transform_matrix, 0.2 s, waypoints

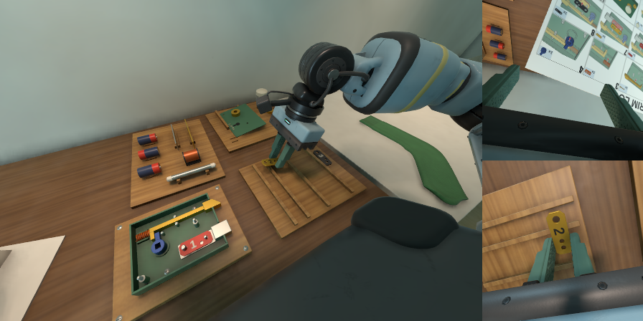R 434 -243 40, 1 25 -97, 100 -7 -1, 21. L 397 300 317, 41 0 -91, 0 100 0, 110. Base. Head -27 48. Camera 229 -36 337, 60 -31 -74, -45 -89 0
right matrix: 0.067 0.998 0.012 0.434 0.965 -0.068 0.252 -0.243 0.253 -0.005 -0.968 0.040; gripper: 0.021
left matrix: -0.910 0.001 0.415 0.397 0.000 1.000 -0.002 0.300 -0.415 -0.002 -0.910 0.317; gripper: 0.110
base: 0.000 0.000 0.000
head: -0.472 0.830

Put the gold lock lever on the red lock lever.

right matrix: 0.059 0.998 0.005 0.426 0.970 -0.059 0.236 -0.224 0.236 -0.009 -0.972 0.070; gripper: 0.000
head: -0.470 0.829
